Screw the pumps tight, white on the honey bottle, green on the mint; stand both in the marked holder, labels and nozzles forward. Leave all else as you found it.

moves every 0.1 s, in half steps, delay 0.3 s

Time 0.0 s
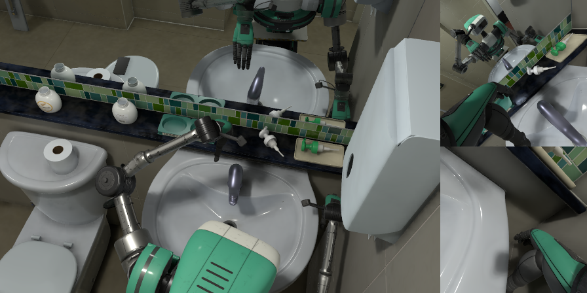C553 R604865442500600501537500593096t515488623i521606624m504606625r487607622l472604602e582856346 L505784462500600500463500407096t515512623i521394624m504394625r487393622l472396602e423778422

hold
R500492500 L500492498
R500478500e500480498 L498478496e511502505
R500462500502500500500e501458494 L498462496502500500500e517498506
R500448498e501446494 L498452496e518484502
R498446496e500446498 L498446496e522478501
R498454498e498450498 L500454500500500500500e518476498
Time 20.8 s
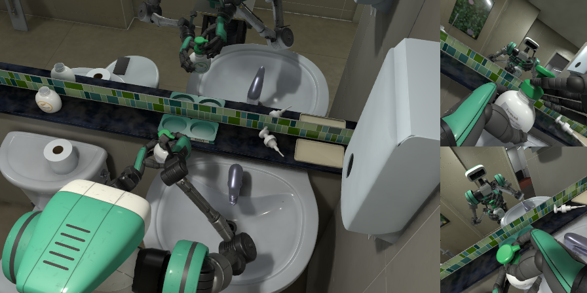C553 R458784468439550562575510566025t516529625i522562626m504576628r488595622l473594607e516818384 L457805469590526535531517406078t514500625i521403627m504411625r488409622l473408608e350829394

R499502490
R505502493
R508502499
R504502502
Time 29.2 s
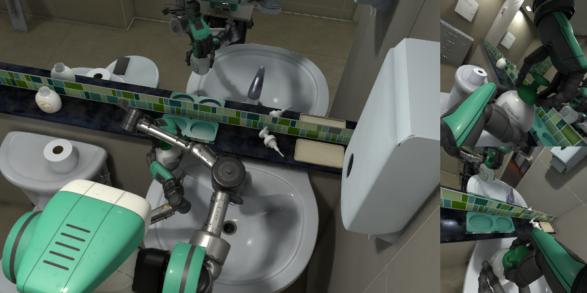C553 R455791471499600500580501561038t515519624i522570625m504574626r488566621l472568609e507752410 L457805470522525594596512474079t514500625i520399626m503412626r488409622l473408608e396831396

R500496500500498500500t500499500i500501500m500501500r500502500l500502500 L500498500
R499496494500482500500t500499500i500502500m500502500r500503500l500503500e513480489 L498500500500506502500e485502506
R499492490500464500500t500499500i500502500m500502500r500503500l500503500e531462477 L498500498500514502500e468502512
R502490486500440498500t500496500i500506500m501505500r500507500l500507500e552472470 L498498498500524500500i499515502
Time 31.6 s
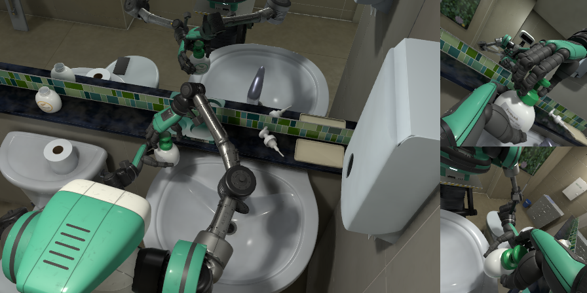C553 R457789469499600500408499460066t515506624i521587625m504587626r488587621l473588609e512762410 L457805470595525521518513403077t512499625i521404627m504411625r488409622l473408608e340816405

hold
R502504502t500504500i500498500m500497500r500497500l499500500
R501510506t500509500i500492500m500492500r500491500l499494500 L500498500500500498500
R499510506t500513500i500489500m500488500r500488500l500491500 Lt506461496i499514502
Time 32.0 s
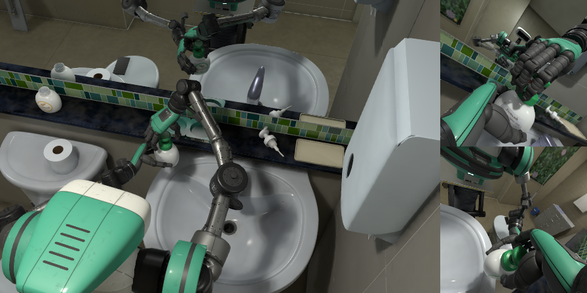C553 R457789469500600500413500450066t515506624i521587625m504587626r488587621l473588609e508761411 L457805470595525517514513402077t512499625i521404627m504411625r488409622l473408608e338814406

R500506502t500512500i500489500m500488500r500488500l500492499 L502498498500500498500
R500504500t500510500i500488500m500487500r500488500l500492499
Rt500509500m500501499r500493500l500490500
Rt500510498i500495499m500497498r500498500l500495500
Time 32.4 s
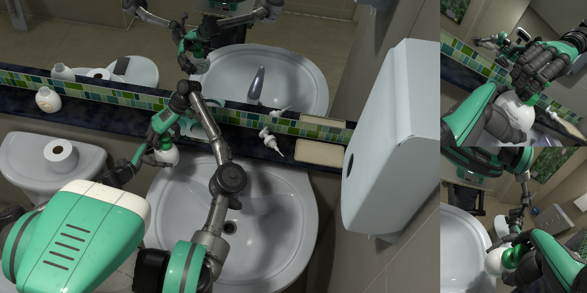C553 R457790470500600500413500450051t515514624i521580626m504580626r488579622l473582610e507762412 L457805470596524517514513402077t513499625i521403627m504411625r488409622l473408608e338815405

R500500500500504500500t502524494i500489497m500494497 L498496498500498500500
R500500500500520500500t503533489i500482495m500488497 L498496498500492500500
R500500498500542500500i499481495 L500496498500484500500t503461496
R500500498500570500500t503532489i499478495m500485497r500498500l500498500e578504467 L503498494502472500500
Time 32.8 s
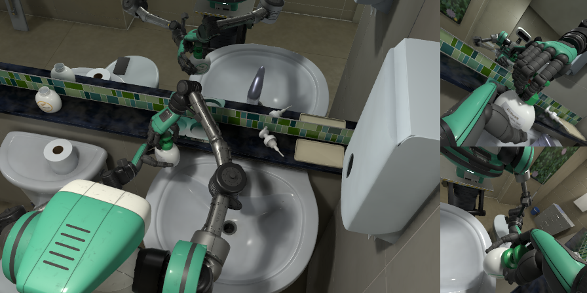C553 R457791470500600500413500450041t515519625i521575626m504576625r488569622l473571609e507762412 L458806470596524517514513402077t514499625i520403626m504411625r488409622l473408608e338815405

R500500498500592500500 L505498493502464500500e551548480
R500500498502602500500m501485496r500498500 L505496493500460500500e561546481
R498500500502604500500 L505496493500460500500e569542480
R498500500500604500500 L503498492502460500500e573538480
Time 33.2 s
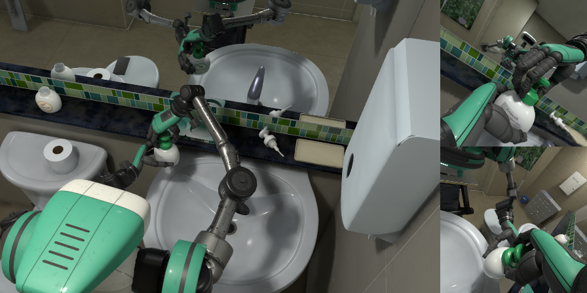C553 R456791470501600500402501479039t515522624i521576625m504576625r488570622l473572609e517763408 L457806471593524528526513404077t513499625i520403626m504411625r488409622l473408608e343820403

R496502502500604500500 L503498494502458500500e574532485
R498500502502604500500e512466483 L503498494502458500500e545518493
R498500502502604502500 L505496495502460500500e578518489
R500500504502604502500e475460511 L505496495502458500500
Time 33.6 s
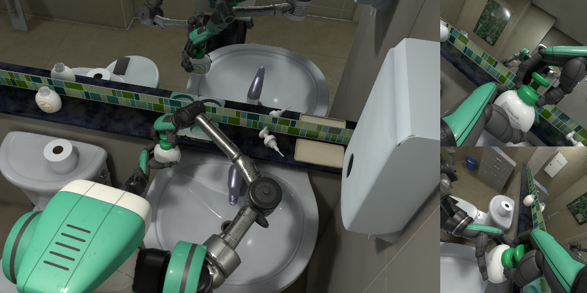C553 R457791470501600500411501545039t516521624i522575626m504575626r488568622l472570609e532759398 L458805470583524551549512414077t513499625i520403626m503411625r488409622l473408608e357829399

R500502504500604500500 L505500495500458500500t506462496m501512499r500505500
R500498504502606498500 L505496495500460500500
R500500504502602498500t504534489i498481495e427470538 L505498495500462500500
R502498504502582498500 L505496495502468500500r500501500
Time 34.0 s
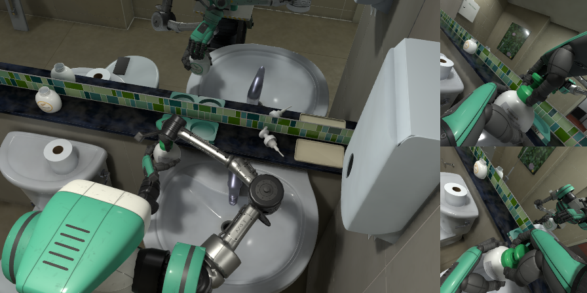C553 R456792470500600499477501597039t515520624i522574626m504575626r488568622l472570609e531751397 L457806471560524576576513436077t511499625i521403626m504411625r488409622l473408608e373833396

R502500502500558498500 L503496494502478500500
R504500502500532498500 L501496494500488500500
Rt510535488m500487496
hold
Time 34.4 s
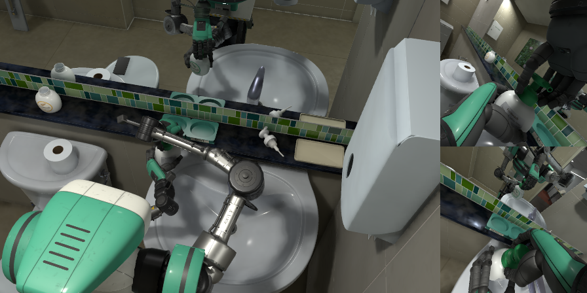C553 R456791471500600500546500589039t513520624i521573626m504575626r488568622l472570609e518744403 L457805471538523590590513459077t513499625i520403626m504411625r488410622l473408608e388833395

R502500500
R502500500500504500500t513535488 L498498498
R502500502500512500500 L500498500500494500500e505492513
R502498502500522500500 L500498500500490500500e510488519
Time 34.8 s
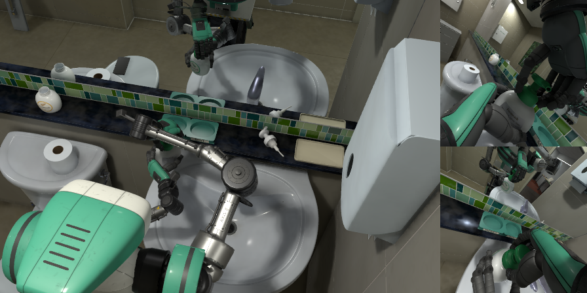C553 R456791471500600500557500582039t510520624i521572626m504575626r488568622l472570609e515744405 L458805471533523591592513463077t512499625i521403626m504411625r488410622l473408608e391833395

R500498502500526500500t514535488 L500498500500488500500t506461496r500503500e512488518
R502500502500526498500 L500500498500488500500
R502500502500528498500 L500498498500488500500e512488516
R502498500500526500500 L500498498502490500500
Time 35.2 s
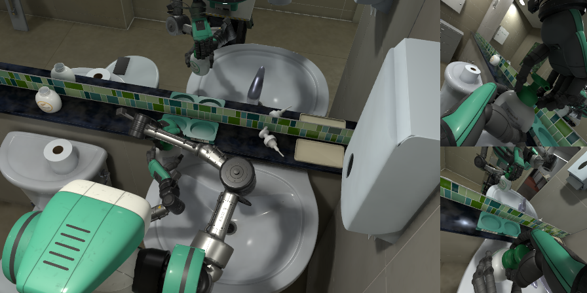C553 R456791471500600500563500578039t510520624i521573626m504575626r488568622l472570609e513744406 L458805471531523592593513466077t512499625i521403626m504411625r488410622l473408608e392831397

R502498500498518500500t516536488 L498498498502492500500
R502500500
Rt520536488
hold
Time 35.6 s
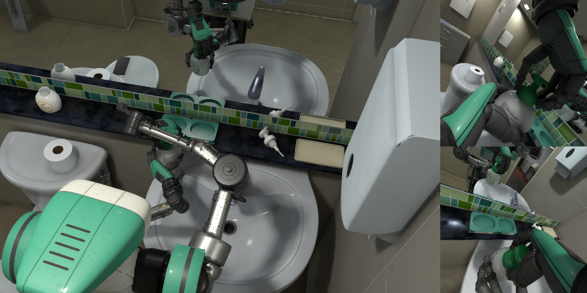C553 R456791471500600501575500566039t509520623i522572626m504575626r488568622l472570609e509744407 L458805471525523594595512471077t513499625i521403626m504411625r488410622l473408608e394829400

R502500500500502500500t521536487m499486496
R500500500500494500500 L498500498500500500500e497498508
R500500498498486500500t522536487e509494495 L498498498500504500500
R502498498498480500500 L496498498500504502500
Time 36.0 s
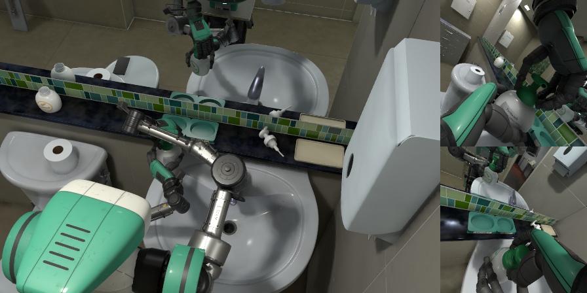C553 R456791471500600500576500565038t508520623i522572625m505575626r488568622l472570609e508744408 L458805471525523594595512472077t512499625i521403626m504411625r488410622l473408608e394829400

R500498500500480500500 L496498498502504502500
R500500500500490500500 L498498496502502500500
L500498496r500501500
Rt512536487i498481495m501489497
